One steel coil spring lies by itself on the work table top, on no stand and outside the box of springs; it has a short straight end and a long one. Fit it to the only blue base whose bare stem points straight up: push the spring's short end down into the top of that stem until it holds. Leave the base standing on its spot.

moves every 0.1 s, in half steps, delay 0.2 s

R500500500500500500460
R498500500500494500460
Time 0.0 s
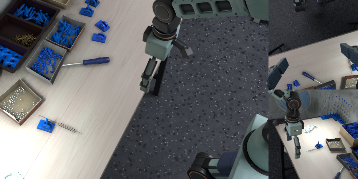C555 R538764453500600500457500409138e597645409

R494502500500486500460
R486506500500472500460
R480510499500454502460
R476512499500442502460
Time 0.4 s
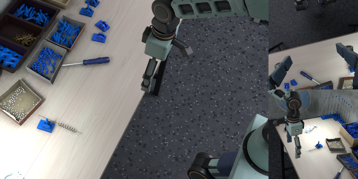C555 R537764453500600500464500407115e596645409

R472512499500436504460
R470514499500436504460
R472514499500436506470
R472514499500436506500
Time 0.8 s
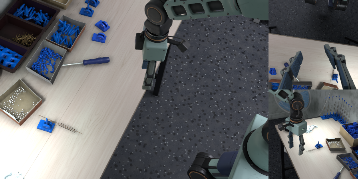C555 R532767453498600500507500400057e593647411

R472514499498436506500
R472514499498436506500
R474514499498436506500
R472514497496436506500
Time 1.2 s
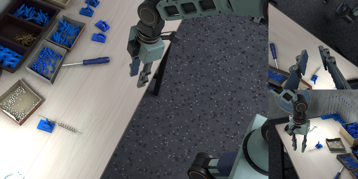C555 R526770453495600497553500415034e590649416

R472516497494438504500
R472518499494436504500
R474516499494436504500
R474516497494436504500
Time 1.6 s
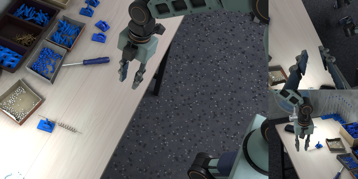C555 R520773452495600492583500444034e586652422

R472518497494436502500
R472518497492438502500
R472518499492438500500
R474518501492436500500
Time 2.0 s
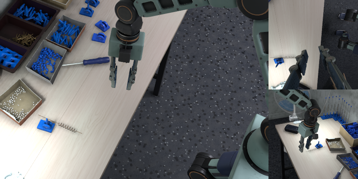C555 R514777452500599484600500495034e581658431

R474518497492436500500
R474518497492436498500
R472520499492438496500
R472522499492438496500
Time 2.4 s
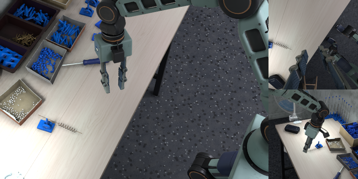C555 R508781452509598480591500542034e574667439

R474522499492436496500
R476518499494442494500
R478516499496448494500
R484514499498460496500
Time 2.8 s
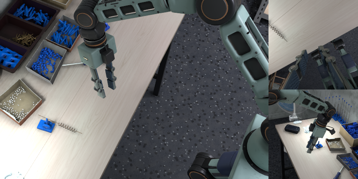C555 R502785452523596482562500578034e564678443

R490510500500474498500
R496504500500486500500
hold
R500500500500500500500
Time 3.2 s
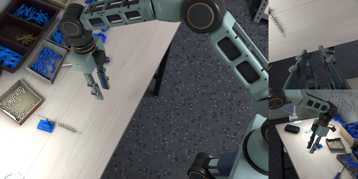C555 R499788451530595487539500592034e557686443

hold
hold
R496504496
R488508490
R477516477
